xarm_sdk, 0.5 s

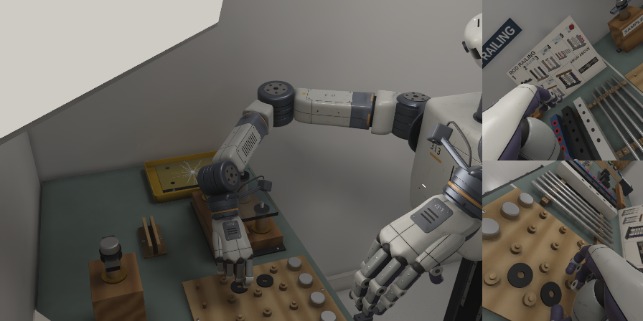R 562 -68 840, 0 0 -100, 0 100 0, 30, tips 16 15 107, 16 78 108, 6 43 74, -10 41 66, -21 39 60. L 460 305 1135, 0 0 -100, -100 0 0, 96, tips 15 12 123, 21 -106 124, 4 -106 125, -13 -107 122, -28 -104 102. Base. Camera 798 692 1596, -26 -83 -50, -96 30 0
right.set_servo_cartesian([562.2, -67.7, 840.4, 179.9, -0.1, -179.7])
right.set_gripper_position(270)
right.move_thumb(16.3, 15.4, 107.1)
right.move_index(16.1, 78.5, 107.8)
right.move_middle(6.0, 43.3, 74.4)
right.move_ring(-9.9, 40.6, 65.9)
right.move_little(-21.5, 39.1, 59.6)
left.set_servo_cartesian([460.2, 305.4, 1135.2, 180.0, 0.0, -90.0])
left.set_gripper_position(850)
left.move_thumb(15.1, 12.0, 123.1)
left.move_index(21.1, -105.7, 124.2)
left.move_middle(4.0, -106.2, 125.3)
left.move_ring(-12.5, -106.9, 121.5)
left.move_little(-28.1, -104.4, 102.2)
base.move(0.0, 0.0, 0.0)

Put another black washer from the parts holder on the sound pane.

right.set_servo_cartesian([562.1, -67.0, 833.5, 180.0, -0.1, -178.8])
right.set_gripper_position(267)
right.move_thumb(15.8, 15.5, 107.3)
right.move_index(15.8, 78.9, 107.9)
right.move_middle(6.1, 43.3, 74.5)
right.move_ring(-9.9, 40.7, 65.4)
right.move_little(-21.2, 39.1, 59.6)
left.set_servo_cartesian([459.6, 305.6, 1135.2, 180.0, -0.1, -90.0])
base.move(0.0, 0.1, 0.0)
